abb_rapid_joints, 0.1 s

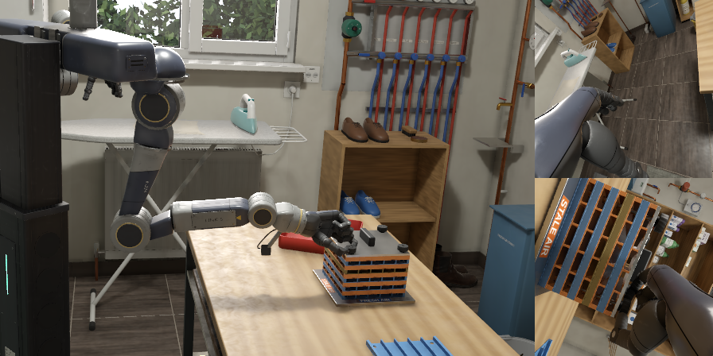R joints 50 -7 -6 104 7 -23 -86, 401 -538 134, 17 -92 -34, 98 18 0, 9, tips 18 31 105, 17 65 109, 7 45 63, -10 42 56, -22 41 51. L joints -95 -66 144 125 79 -113 19, 336 358 363, 0 0 -100, -100 0 0, 96, tips 15 12 123, 21 -106 124, 4 -106 125, -13 -107 122, -28 -104 102. Torso joints 657. Base. Camera -905 -1399 746, 72 63 -28, 67 -74 6
T_ROB_R: MoveAbsJ [50.3,-7.0,-6.4,104.0,7.3,-23.1,-85.9], vmax, fine, tool0;
T_ROB_R: g_MoveTo 9.3;
T_ROB_R: Set_thumb [18.4,30.8,104.7];
T_ROB_R: Set_index [17.4,65.4,109.1];
T_ROB_R: Set_middle [6.8,44.9,62.6];
T_ROB_R: Set_ring [-10.4,42.4,56.1];
T_ROB_R: Set_little [-21.8,41.3,51.3];
T_ROB_L: MoveAbsJ [-94.6,-66.3,143.6,124.6,79.0,-112.8,18.5], vmax, fine, tool0;
T_ROB_L: g_MoveTo 96.0;
T_ROB_L: Set_thumb [15.0,12.0,123.1];
T_ROB_L: Set_index [21.1,-105.7,124.2];
T_ROB_L: Set_middle [4.0,-106.2,125.3];
T_ROB_L: Set_ring [-12.5,-106.9,121.5];
T_ROB_L: Set_little [-28.1,-104.4,102.2];
Set_torso [657.3];
Set_base [0.0,0.0,0.0];

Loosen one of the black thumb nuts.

T_ROB_R: MoveAbsJ [48.1,-5.7,-0.6,104.5,23.4,-29.3,-100.2], vmax, fine, tool0;
T_ROB_R: g_MoveTo 0.0;
T_ROB_R: Set_thumb [18.5,52.9,94.7];
T_ROB_R: Set_index [23.6,38.4,88.1];
T_ROB_R: Set_middle [6.9,45.0,62.6];
T_ROB_R: Set_ring [-10.6,42.7,55.9];
T_ROB_R: Set_little [-21.4,41.3,51.4];
T_ROB_L: MoveAbsJ [-94.6,-66.3,143.6,124.6,79.0,-112.8,18.6], vmax, fine, tool0;
Set_base [-0.1,-0.1,0.0];
